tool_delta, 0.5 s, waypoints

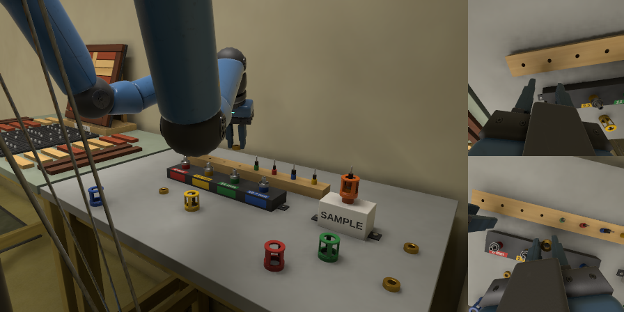R 8 234 875, 8 94 32, 97 0 -23, 24. L -113 275 991, 0 100 0, 53 0 -85, 43. Base. Camera 1203, 0 30 95, 100 0 0

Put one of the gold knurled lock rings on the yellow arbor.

R462430510508502480477 L500500500500500500500 B500500500
